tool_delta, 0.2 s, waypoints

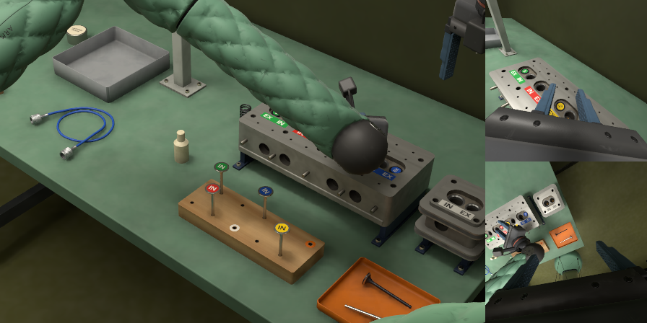R 338 615 925, 0 100 0, 62 0 -78, 110. L 208 864 1196, 5 40 92, 100 1 -6, 40. Camera 1040, 1 63 78, 100 -2 0

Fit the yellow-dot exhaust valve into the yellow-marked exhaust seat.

R500500500500500500500 L527499471500500500500
